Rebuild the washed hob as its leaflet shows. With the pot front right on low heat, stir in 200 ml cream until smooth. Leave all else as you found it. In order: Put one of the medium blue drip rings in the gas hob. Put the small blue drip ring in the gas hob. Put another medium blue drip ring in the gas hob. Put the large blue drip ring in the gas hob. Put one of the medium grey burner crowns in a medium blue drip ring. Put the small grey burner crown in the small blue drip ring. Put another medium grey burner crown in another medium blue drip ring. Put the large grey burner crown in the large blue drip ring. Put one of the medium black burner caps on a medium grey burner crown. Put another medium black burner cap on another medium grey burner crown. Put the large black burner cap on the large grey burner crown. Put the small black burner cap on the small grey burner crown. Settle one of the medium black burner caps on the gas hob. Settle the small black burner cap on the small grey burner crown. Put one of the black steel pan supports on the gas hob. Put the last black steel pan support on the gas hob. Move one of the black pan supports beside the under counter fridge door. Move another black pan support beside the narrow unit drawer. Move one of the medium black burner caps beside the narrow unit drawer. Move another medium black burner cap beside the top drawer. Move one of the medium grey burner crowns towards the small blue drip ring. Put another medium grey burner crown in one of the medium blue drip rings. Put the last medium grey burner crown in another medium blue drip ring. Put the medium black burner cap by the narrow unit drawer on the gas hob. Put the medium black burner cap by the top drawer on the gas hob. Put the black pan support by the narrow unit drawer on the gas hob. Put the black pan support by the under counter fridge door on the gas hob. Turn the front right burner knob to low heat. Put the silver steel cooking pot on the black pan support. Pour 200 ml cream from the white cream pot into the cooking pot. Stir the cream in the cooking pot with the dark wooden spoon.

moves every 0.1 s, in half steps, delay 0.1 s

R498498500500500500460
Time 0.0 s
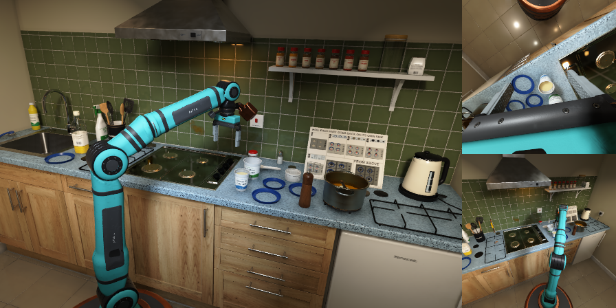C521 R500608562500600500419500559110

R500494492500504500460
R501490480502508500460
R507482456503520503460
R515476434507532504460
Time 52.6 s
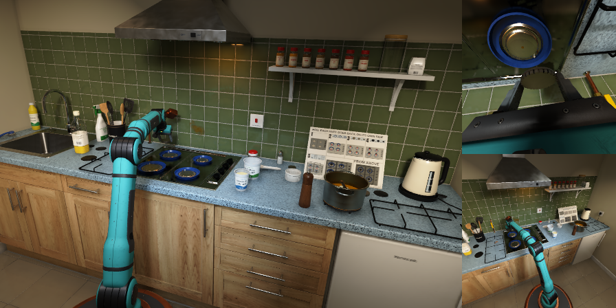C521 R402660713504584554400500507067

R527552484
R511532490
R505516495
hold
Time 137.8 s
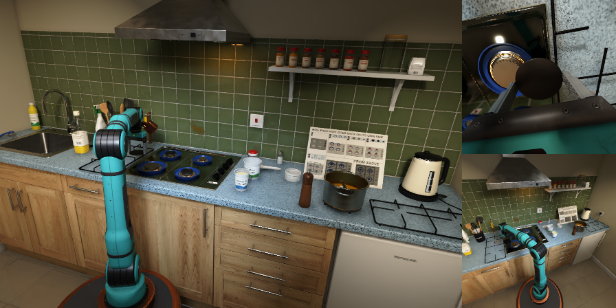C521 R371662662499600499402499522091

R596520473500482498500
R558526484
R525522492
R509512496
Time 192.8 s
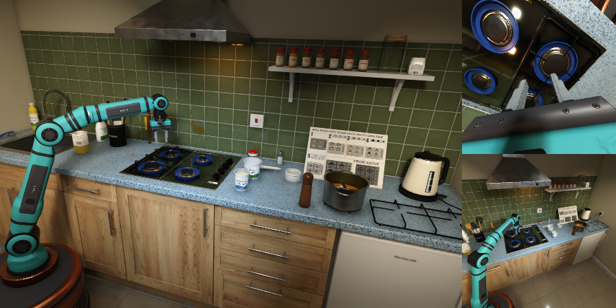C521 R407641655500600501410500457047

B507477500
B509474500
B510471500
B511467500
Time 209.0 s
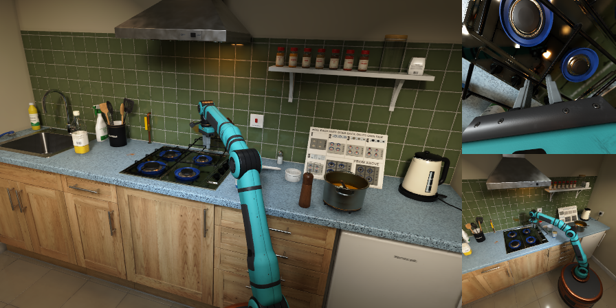C521 R469649658500600500447500585028

R408550545500516502500
R439542530
R467534514
R488520505
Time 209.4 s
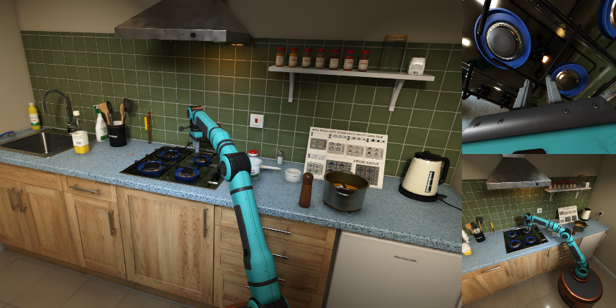C521 R454658665500600499455500589028

hold
hold
hold
hold
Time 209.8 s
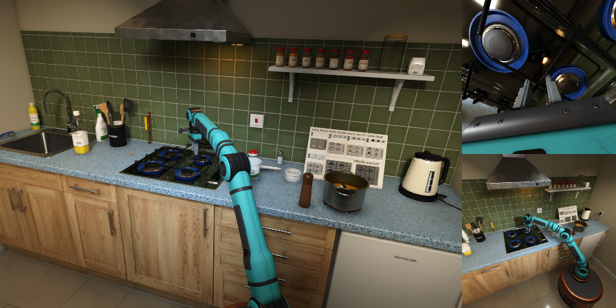C521 R453661666499600500455500589028

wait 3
R503492495
hold
R503492495
hold
hold
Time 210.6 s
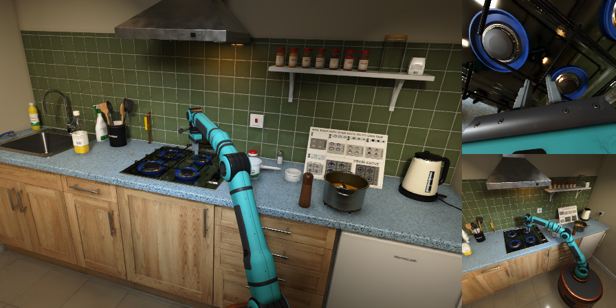C521 R454661666499600499455500589028

R501506496
R501520494502502499500
R501542494
R501554494
R501560494
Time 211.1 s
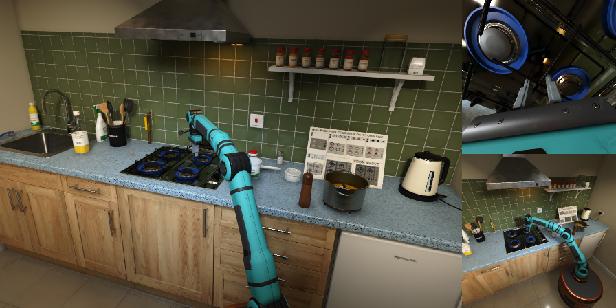C521 R454665665500600500456500590028

R501558496
R501546496
R501532496
R501516496
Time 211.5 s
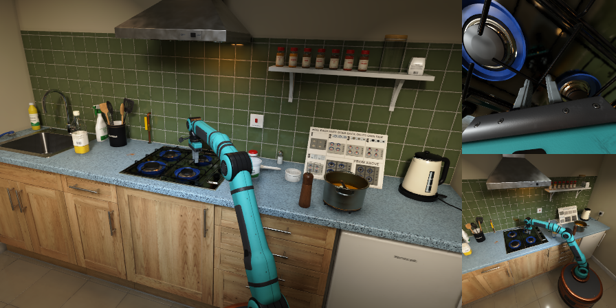C521 R454675665500600501456500590028

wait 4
R500492498
hold
hold
hold
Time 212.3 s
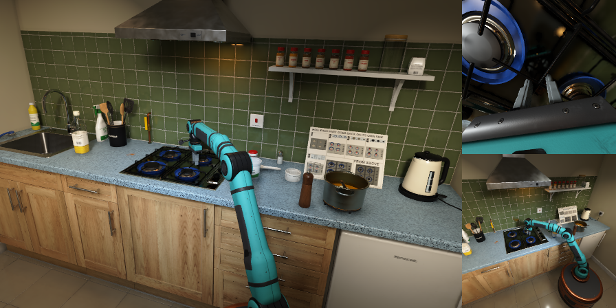C521 R454678665500600501455500590028

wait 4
R501492496500500500514
R500496498
hold
hold
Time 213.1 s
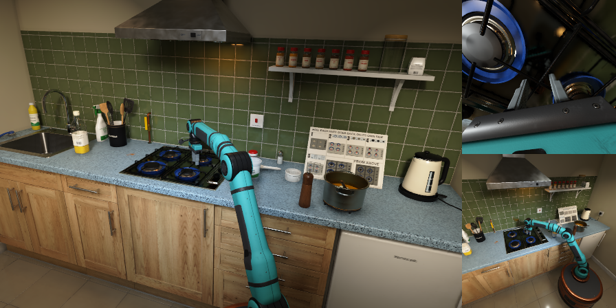C521 R454677665500600501456500590042

hold
R501498496
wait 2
R500494498
R499484498
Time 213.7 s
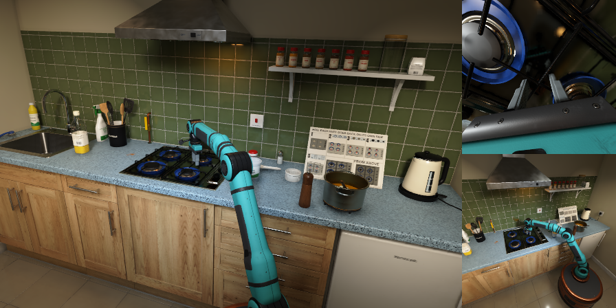C521 R454678665500600500456500590042

R501472496
R507456487500504498500
R519446474501510496500
R540448448501526494500
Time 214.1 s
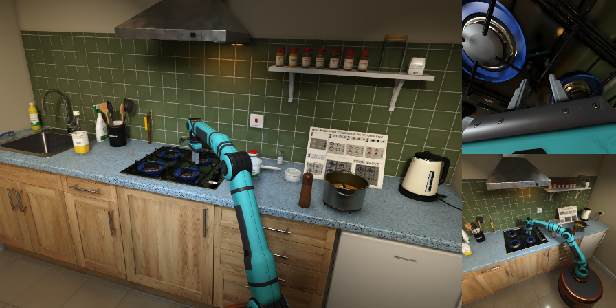C521 R454675665500600500456500590042

R564456419501542490500
R587466394501556488500
R599470377501564486490
R606472368502570484500
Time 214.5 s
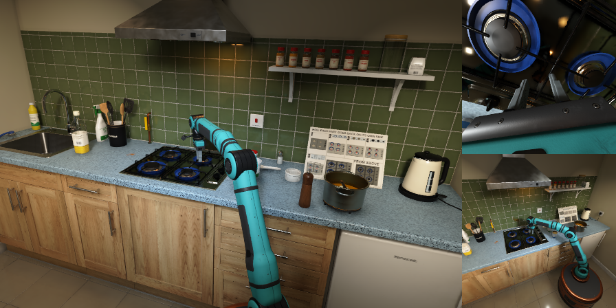C521 R463668655505600500474501596042

R606472368500570484500
R597474378500564485500
R584478395499554487500
R564484419499540489500
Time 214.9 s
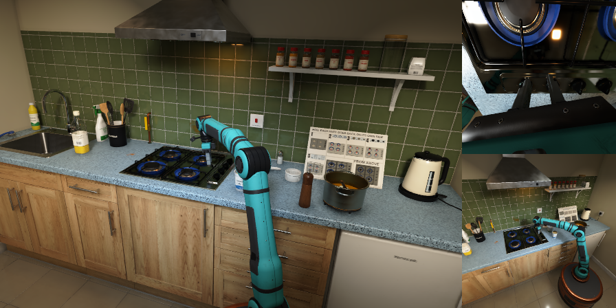C521 R479664634512599498512500599032

R543488443500528492500
R525492467500516494500
hold
hold
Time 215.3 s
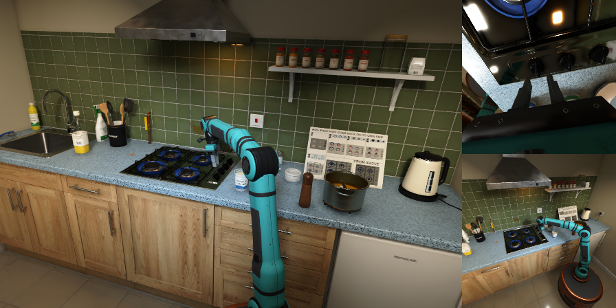C521 R488662624516599496531499595032

hold
hold
R501506496
R501518496500500502500
R503534497
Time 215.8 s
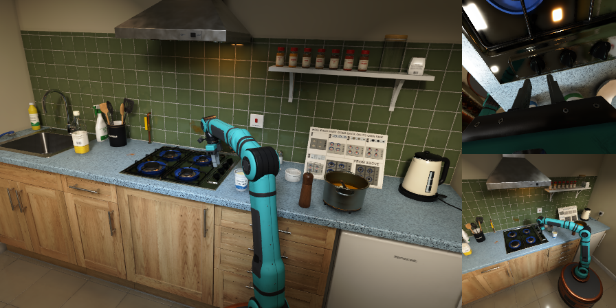C521 R488662623517598495532499595032

R503546497
R503552497
R500548498
R500540498
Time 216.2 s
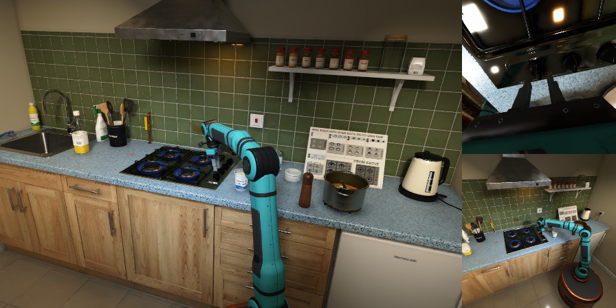C521 R489669623516599495532500595032

R500532498
hold
R501508496
hold
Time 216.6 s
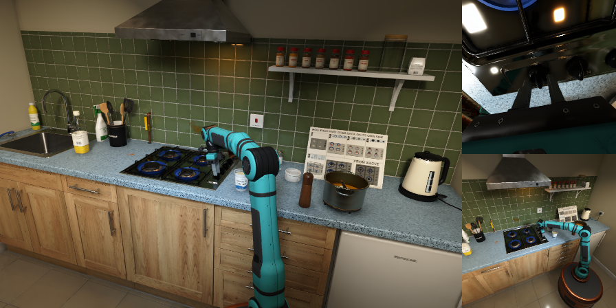C521 R489675623516599495532500595032

hold
R500498498500500500468
hold
hold
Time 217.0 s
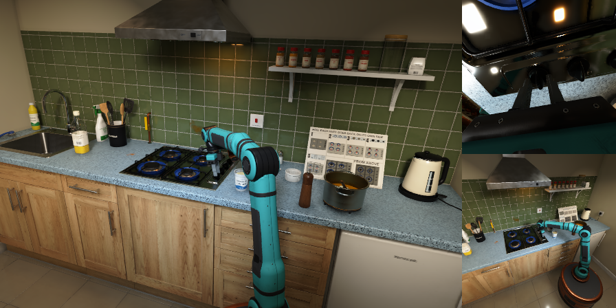C521 R489675623516599495532500595019

hold
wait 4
R500496498500486500500
R500496498500472500500
R500496498500458500500
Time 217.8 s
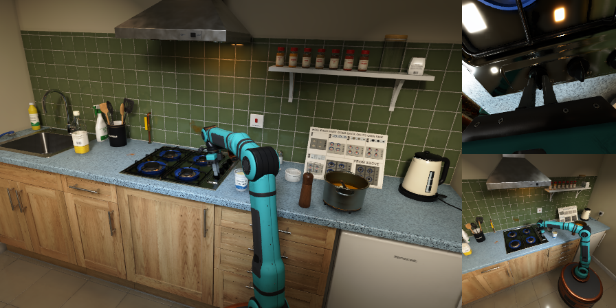C521 R489675623516598495531500595015

R500496498500454500500
R499498496500454500500
R499498496500454500500
R499498496500454500500
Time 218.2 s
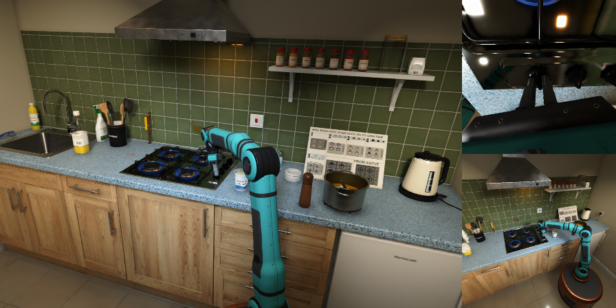C521 R489675623517598498507500600015

R499498496500454500500
R499498496500452500500
R499498496500452500500
R500498494500452500500
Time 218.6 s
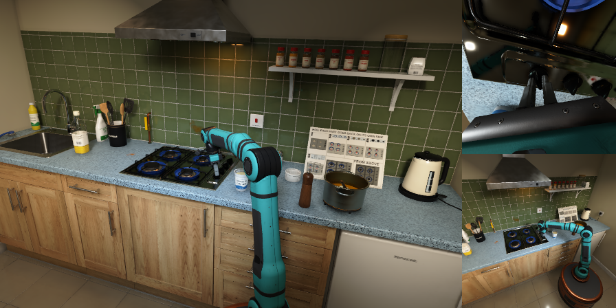C521 R489675623517598503481500598015

R500498494500454502500
R500498494498454501500
R500498494498454500500
R501498494498454500500
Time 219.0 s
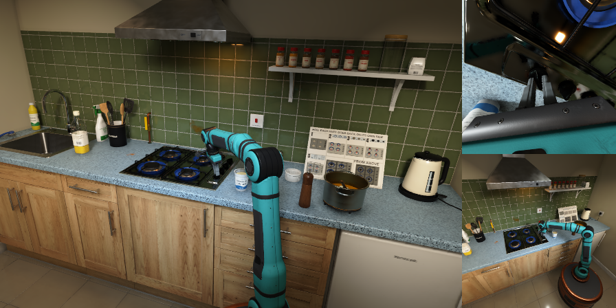C521 R489675623515599508456499590015

R501498494500454500500
R501498494500454502500
R502498492500454500500
R500498492498454500500
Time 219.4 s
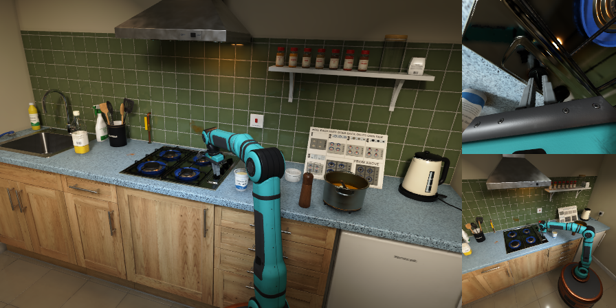C521 R488675624513598512435499576014

R500498492498454500500
R500500494498452500500
R500500492498452500500
R500500492498454500500
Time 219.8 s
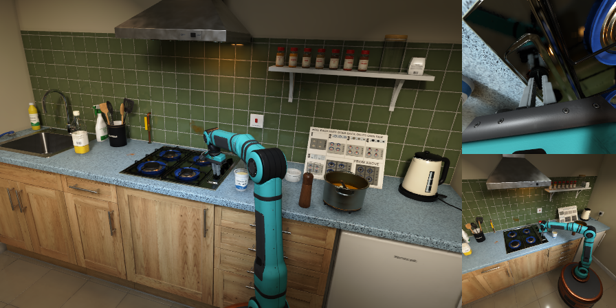C521 R489675624509598515417499556014

R502500492498456500500
R502500492498468500500
hold
hold
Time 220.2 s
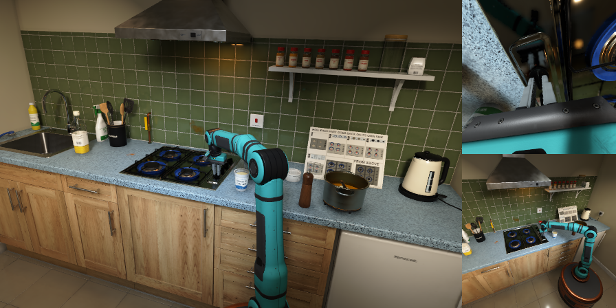C521 R488675624506598517406500534014

hold
hold
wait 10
R502500492498514501500
R502500492496528501500
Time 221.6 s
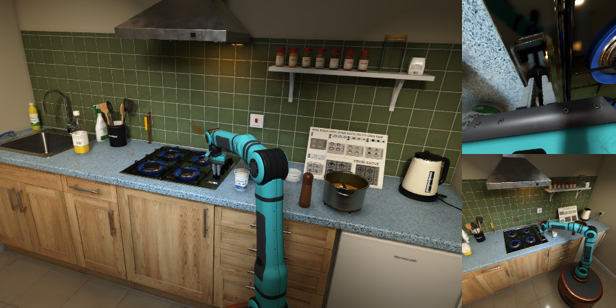C521 R488675624505598518405500531014

R502500492496540499500
R502500492496546499500
R502500492498546500500
R502500492498546500500
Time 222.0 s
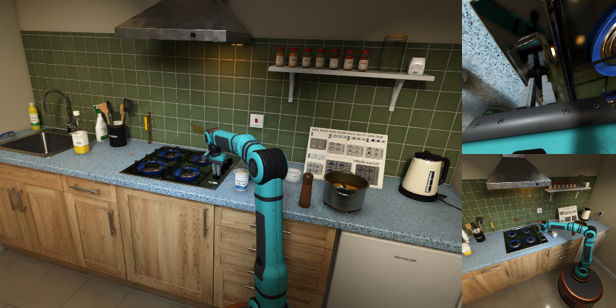C521 R488675624508598516412500547014

R500500492498546500500
R500500492498546500500
R500500494498548500500
R500500494498548500500
